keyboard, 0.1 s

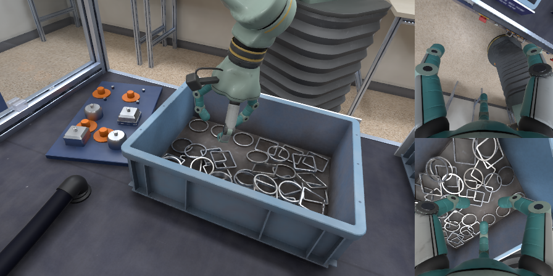R 51 336 428, -16 99 3, 1 -3 100, 56, tips 0 -36 137, 31 18 138, -31 18 137. L 704 65 607, 0 100 0, -83 0 -56, 142, tips 0 82 147, 71 -41 147, -71 -41 147. Base. Camera 443, 5 65 76, 100 -7 0

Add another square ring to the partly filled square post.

R> d3 f9 s2
